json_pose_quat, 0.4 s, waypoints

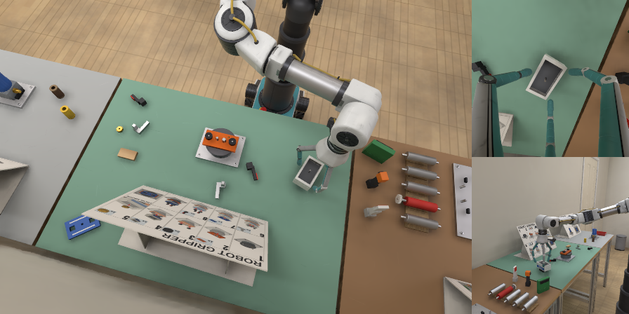R 568 183 68, 0 -1 -100, 30 96 -1, 89, tips 0 -51 199, 44 25 199, -44 25 199. Base. Camera 924 12 875, -38 -9 -92, -29 96 2
{"arm": {"position": [0.568, 0.183, 0.068], "rotation": [0.000, -0.149, -0.989, 0.003], "gripper": 0.089, "thumb": [0.000, -0.051, 0.199], "index": [0.044, 0.025, 0.199], "middle": [-0.044, 0.025, 0.199]}, "base": [0.000, 0.000, 0.000]}

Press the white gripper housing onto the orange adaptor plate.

{"arm": {"position": [0.570, 0.182, 0.045], "rotation": [0.000, -0.150, -0.989, 0.000], "gripper": 0.088, "thumb": [0.000, -0.050, 0.199]}}
